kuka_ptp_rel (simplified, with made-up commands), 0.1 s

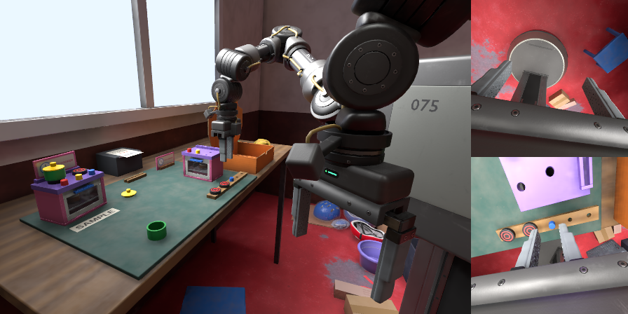R joints 31 124 -40 134 -66 18 -8, 215 -560 902, 0 0 -100, -82 -57 0, 30. L joints 131 -8 -102 121 -53 26 -136, 314 -39 931, 0 0 -100, 0 -100 0, 110. Torso joints 596. Camera 537 125 1122, -44 -85 -28, -89 46 2

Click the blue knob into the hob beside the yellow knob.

R: PTP_REL {A1 0.29, A2 -0.71, A3 -1.62, A4 0.81, A5 0.60, A6 -1.80, A7 0.49}
